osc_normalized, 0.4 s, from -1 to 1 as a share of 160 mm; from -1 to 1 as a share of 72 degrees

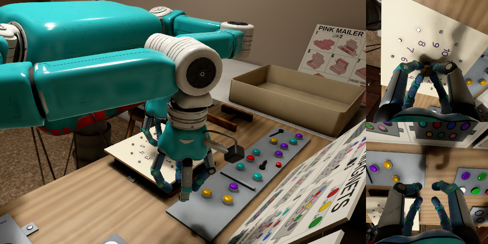R 516 -193 97, -1 1 -100, -72 -69 0, 31, tips 0 -22 123, 22 0 123, 0 22 123, -22 0 123. L 360 -57 64, 1 0 -100, 48 88 0, 21, tips 0 16 123, 17 0 123, 0 -18 123, -17 0 123. Base. Camera 735 -515 419, -51 73 -46, 80 60 6

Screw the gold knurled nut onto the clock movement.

[0.000, 0.000, 0.000, 0.000, 0.000, 0.000, 0.50, 0.000, 0.000, 0.000, 0.000, 0.000, 0.000, 0.000, 0.000, 0.000, 0.000, 0.000, 0.000, 0.000, 0.003, -0.034, 0.000, 0.000, 0.000, 0.90, 0.000, 0.008, 0.002, 0.000, 0.000, 0.000, 0.000, 0.000, 0.000, 0.000, 0.000, 0.000, 0.000, 0.000, 0.000]
